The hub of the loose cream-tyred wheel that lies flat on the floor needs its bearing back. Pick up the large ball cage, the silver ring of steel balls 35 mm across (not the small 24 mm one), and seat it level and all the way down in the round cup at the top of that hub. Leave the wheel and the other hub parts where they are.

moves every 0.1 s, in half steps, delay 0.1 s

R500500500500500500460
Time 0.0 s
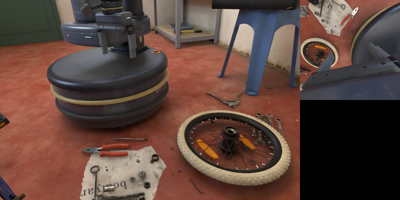C529 R467550416500600500415500552110e456410435

R494510494500502500460
R486524484500506500460
R479542471500504500460
R475556462498500499460
R468570454498494499466
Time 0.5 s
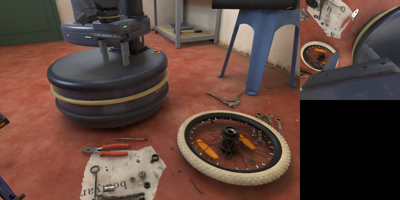C529 R464557412500600501416500554075e456414429

R464578449498484499500
R462582448496476500500
R462582448496468500500
R465578450496464500500
R468574454496464500500
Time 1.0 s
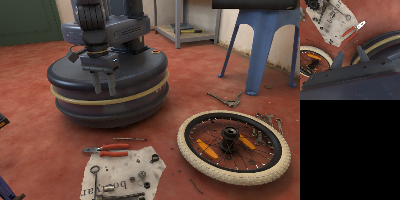C529 R454579398501600499407501536046e452434407

R469574456497464501500
R471574457496466503500
R469578456495466502500
R468584454495468502500
R469590456497474501500
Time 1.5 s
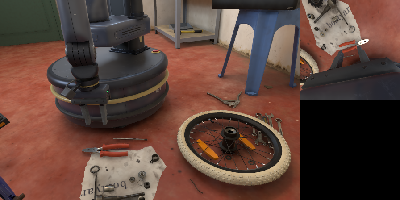C529 R446600386501600496400501504046e445455395

R471592460499482502500
R475588466499490502500
R482576475497498501500
R488560485
R496542491498502499500
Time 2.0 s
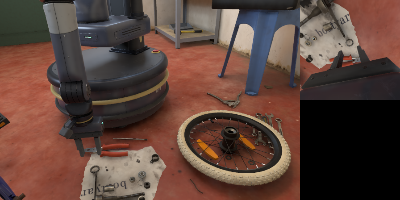C529 R440624377500600495400500492046e438479389

R497524496
hold
R500500500
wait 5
R500496500
hold
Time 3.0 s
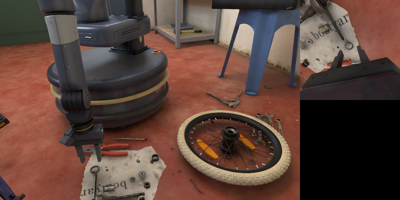C529 R439629376501600494400500493046e438486388

hold
R502500501
R503510499
R505522496
R505532496
R505536496
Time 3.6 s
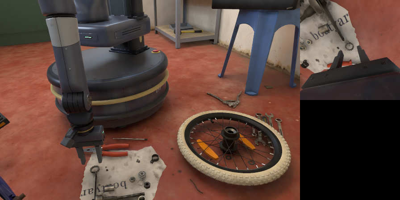C529 R440631375501600495400500493046e438488388

R504532497
R501524498500500500500
R500512500
R500504500
R501500498
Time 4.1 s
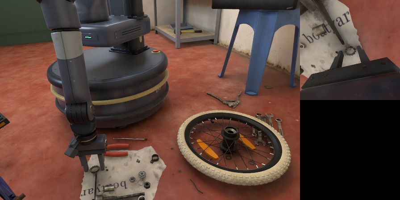C529 R440638375501600495400500493046e439496389

hold
R500498500500500500477
hold
hold
hold
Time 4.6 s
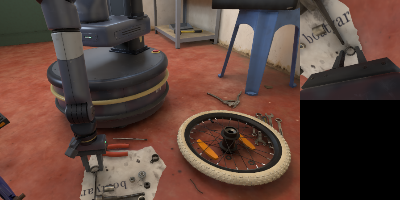C529 R440639375500600495400500493034e439496389

hold
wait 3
R502484501
R506466501500498500500
R517446502500494500500
R529432504500492500500
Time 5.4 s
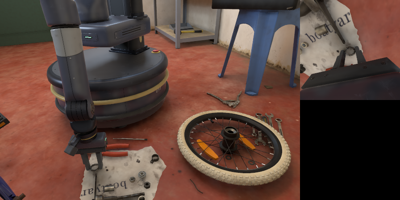C529 R441635375501600495400500492033e439493389

R550426508500486500500
R570426512500480500500
R584434513500478500500
R590442514500476500500
R594452515500474500500
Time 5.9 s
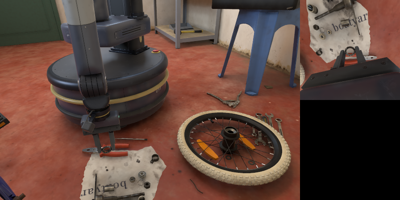C529 R456617377501600495402500478033e452474391

R601456515500474500500
R601464515501474498500
R601468515501474498500
R603472516500474500500
R604474517500474500500
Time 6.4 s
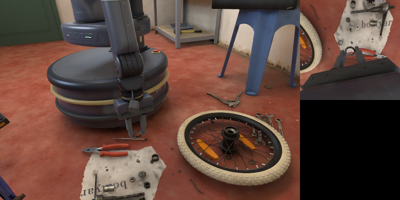C529 R483606381502600495411500455033e472465400

R606478518500476500500
R604482517501478498500
R605484515501478498500
R607486516500478500500
R606490518500480500500
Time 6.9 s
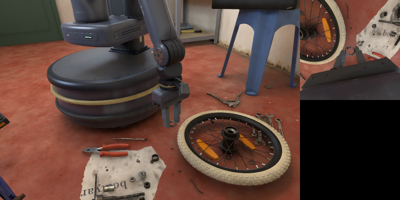C529 R511600386503600496423500436033e489463412

R604494517501480498500
R605498515499482497500
R604502517498484499500
R604508517500484500500
R603516516501484498500
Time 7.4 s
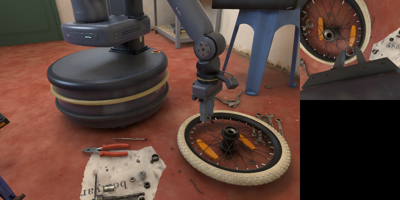C529 R540600390503600496436499423033e501471422

R587524514501488498500
R569528511498490499500
R544528507
R521526502
R507516499501498498500
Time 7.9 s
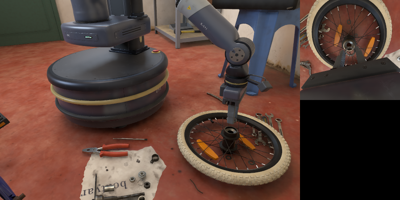C529 R561606393503600497444499417033e508489428

hold
hold
hold
hold
R499510502
R498522504
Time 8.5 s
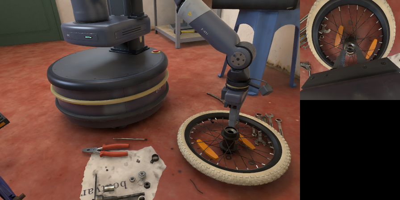C529 R562608393504600497445500416033e508492429

R496530503500502500500
R499526502
R499520502
R500510500
R500504500
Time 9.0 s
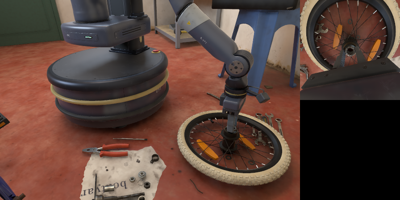C529 R562615394504600497444500417033e508499429

hold
hold
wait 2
R498500499
hold
R497500501
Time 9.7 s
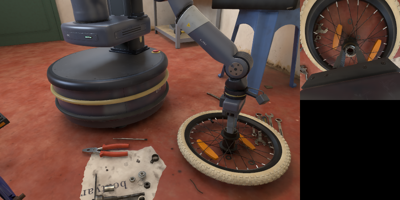C529 R562616394504600497444500417033e507500429

R499500502501500498510
R500500500501500498509
hold
hold
R500496500498500499538
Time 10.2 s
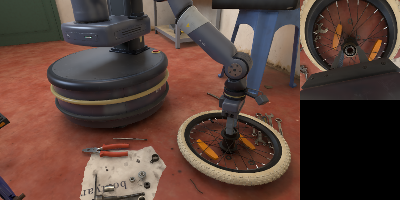C529 R562616394505600498444501417042e507500429

R499486502
R499472502
R494456503
R489444508
R480432512
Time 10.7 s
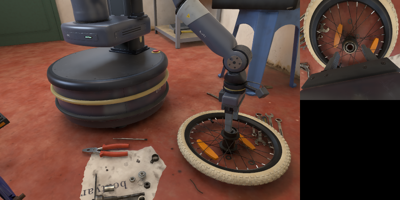C529 R561609394505600497444500417076e508492429

R472430519
R472444519
R475462516502498501500
R485480510
R496492503500500500500
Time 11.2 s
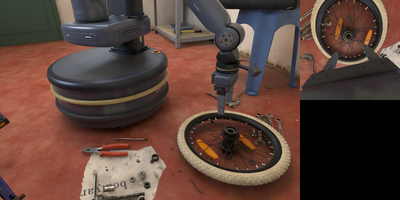C529 R554595399505600497445500416080e507471429

hold
hold
hold
hold
hold
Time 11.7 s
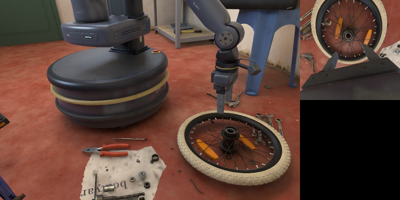C529 R554595399505600497445500417080e507470429

hold
hold
hold
hold
hold
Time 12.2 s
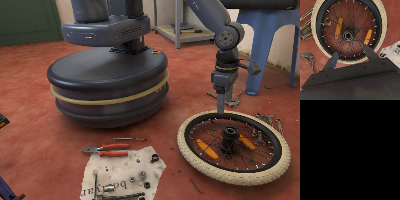C529 R554595399505600497445500417080e507470429

done
